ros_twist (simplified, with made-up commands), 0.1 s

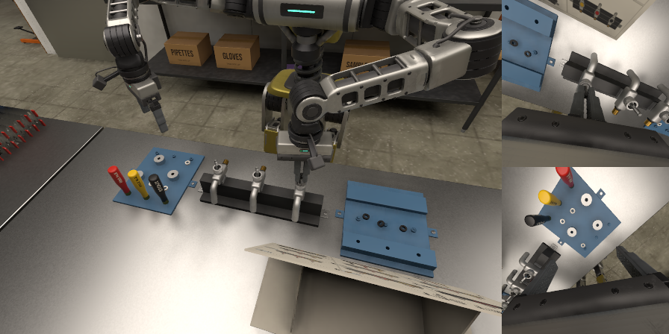R 454 -303 1056, 0 0 -100, -47 -88 0, 110. L 469 123 994, 0 0 -100, 29 -96 0, 7. Base. Camera 896 223 1498, -60 -33 -73, -41 91 -8

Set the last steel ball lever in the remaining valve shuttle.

right_twist: {linear: {x: 0.000, y: 0.000, z: 0.000}, angular: {x: 0.00, y: 0.00, z: 0.00}}
right_gripper: {position: 0.110}
left_twist: {linear: {x: -0.001, y: 0.000, z: -0.018}, angular: {x: 0.00, y: 0.00, z: 0.00}}
left_gripper: {position: 0.000}
cmd_vel: {linear: {x: 0.000, y: 0.000}, angular: {z: 0.00}}
